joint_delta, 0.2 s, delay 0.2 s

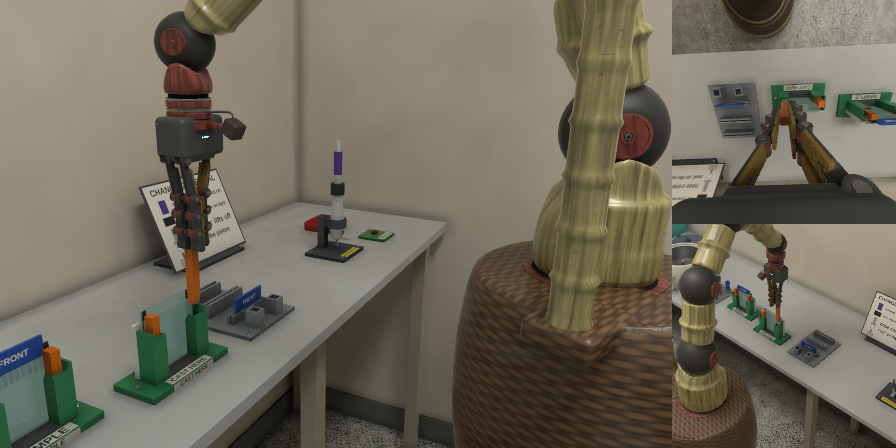R joints -39 14 28 90 0 47 17, 477 361 1013, 0 0 -100, -37 93 0, 12. Torso joints 259. Camera -266 746 1266, 71 -64 -28, -67 -75 1

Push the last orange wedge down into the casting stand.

R499527521497500455500495
